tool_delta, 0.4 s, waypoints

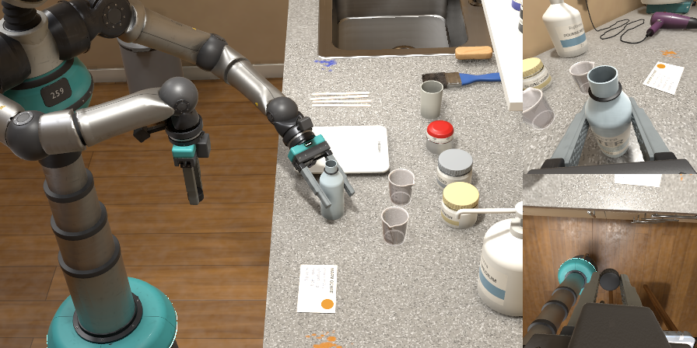R -214 1128 1250, 1 100 -1, -11 -1 -99, 30. L 67 1266 1364, 48 44 -76, -85 1 -53, 50. Camera 1333, -5 66 75, 100 8 0

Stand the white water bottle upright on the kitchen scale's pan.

R500501500500500500471 L528536487489500505490
